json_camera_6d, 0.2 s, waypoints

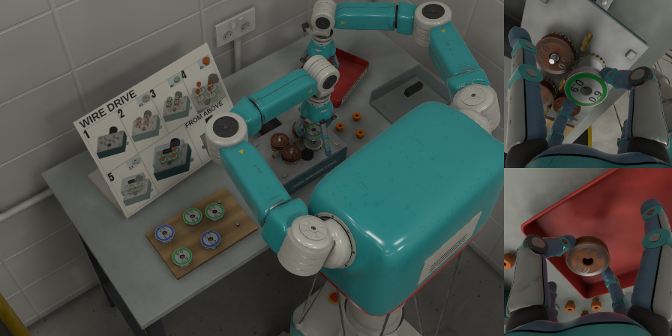R 203 -295 1953, 1 60 80, 96 22 -17, 43, tips 0 -27 122, 76 0 122, 0 29 122, -75 0 122. L 166 -100 1715, 0 59 81, 93 -30 22, 42, tips 0 27 122, 81 0 120, 0 -29 122, -85 0 118. Base. Camera 1453, -1 -60 -80
{"right": {"position": [0.203, -0.295, 1.953], "rotation": [0.276, -0.772, 0.572, 0.961, 0.215, -0.173], "gripper": 0.043, "thumb": [0.000, -0.027, 0.122], "index": [0.076, 0.000, 0.122], "middle": [0.000, 0.029, 0.122], "ring": [-0.075, 0.000, 0.122]}, "left": {"position": [0.166, -0.100, 1.715], "rotation": [-0.371, -0.748, 0.551, 0.929, -0.302, 0.216], "gripper": 0.042, "thumb": [0.000, 0.027, 0.122], "index": [0.081, 0.000, 0.120], "middle": [0.000, -0.029, 0.122], "ring": [-0.085, 0.000, 0.118]}, "base": [0.000, 0.000, 0.000]}

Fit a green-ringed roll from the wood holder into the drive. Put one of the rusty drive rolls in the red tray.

{"right": {"position": [0.201, -0.291, 1.951], "rotation": [0.276, -0.773, 0.572, 0.961, 0.215, -0.173], "gripper": 0.028, "thumb": [0.000, 0.002, 0.106], "index": [0.075, 0.000, 0.122], "middle": [0.000, -0.013, 0.095], "ring": [-0.075, 0.000, 0.122]}, "left": {"position": [0.168, -0.097, 1.717], "rotation": [-0.371, -0.748, 0.550, 0.929, -0.302, 0.217], "gripper": 0.028, "thumb": [0.000, -0.003, 0.105], "index": [0.084, 0.000, 0.117], "middle": [0.000, 0.015, 0.091], "ring": [-0.085, 0.000, 0.118]}, "base": [0.000, 0.000, 0.000]}
